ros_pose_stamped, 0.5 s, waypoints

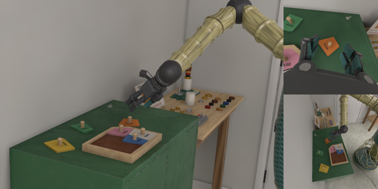R 749 -221 1001, 63 -31 -71, -44 -90 1, 74. Base. Camera 163 1401 1512, 32 -91 -26, -94 -35 6
pose: {position: {x: 0.7488, y: -0.2206, z: 1.0009}, orientation: {x: 0.902, y: -0.207, z: 0.367, w: 0.089}}
gripper: {position: 0.0740}
base: {forward: 0.0000, left: 0.0000, turn_left: 0.000}

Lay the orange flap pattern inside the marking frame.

pose: {position: {x: 0.7832, y: -0.2405, z: 0.9629}, orientation: {x: 0.902, y: -0.207, z: 0.368, w: 0.090}}
gripper: {position: 0.0347}
base: {forward: 0.0003, left: 0.0000, turn_left: 0.000}
